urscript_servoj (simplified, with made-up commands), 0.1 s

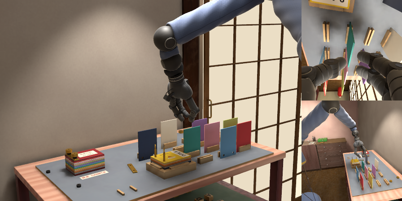R joints -13 122 -5 113 -81 6 156, 485 -777 193, -19 -39 -90, 77 -63 11, 19, tips 0 -22 176, 15 19 178, -15 20 178. Torso joints 617. Base. Camera 377 673 552, 17 -97 -20, -99 -17 -2
servoj([-0.2187, 2.1273, -0.0866, 1.9663, -1.4201, 0.0981, 2.7232])
rq_move(224)
set_thumb([0.000, -0.022, 0.176])
set_index([0.015, 0.019, 0.178])
set_middle([-0.015, 0.020, 0.178])
set_torso([0.617])
set_base([0.000, 0.000, 0.0000])

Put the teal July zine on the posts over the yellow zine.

servoj([-0.3540, 2.2084, -0.0829, 1.8909, -1.3731, 0.2051, 2.7403])
set_index([0.015, 0.020, 0.178])
set_base([0.000, 0.000, -0.0004])
